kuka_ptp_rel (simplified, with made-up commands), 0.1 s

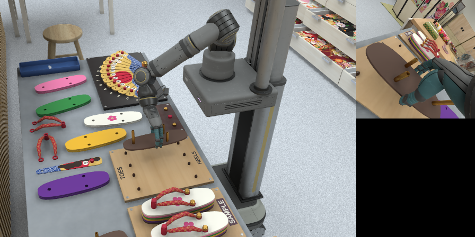R joints 109 -52 124 110 97 68 -127, 397 269 77, 1 2 -100, -1 100 2, 68, tips 13 0 105, 18 80 106, 3 81 106. Torso joints 590. Base. Camera 708 1329 984, -28 -75 -60, -95 31 5

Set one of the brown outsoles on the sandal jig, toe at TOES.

PTP_REL {A1 0.69, A2 -1.33, A3 1.01, A4 -0.26, A5 1.41, A6 -0.18, A7 -1.27}
GRIP(53.1)
